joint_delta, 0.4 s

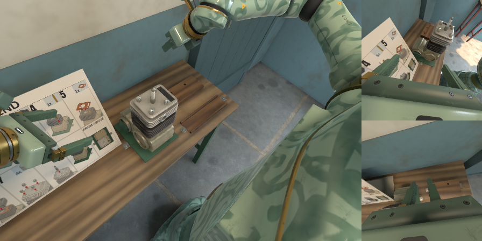R joints 103 48 -99 114 -145 84 47, 554 -198 1049, 57 3 -82, 3 -100 -1, 28. L joints 45 53 -35 103 -99 80 -71, 489 185 1023, 15 -80 -58, -98 -19 1, 110. Torso joints 343. Base. Camera 177 209 1457, 30 -47 -83, -69 -71 15

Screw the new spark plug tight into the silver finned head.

R418659527517512207387500 L500500500500500500500501 B500500500
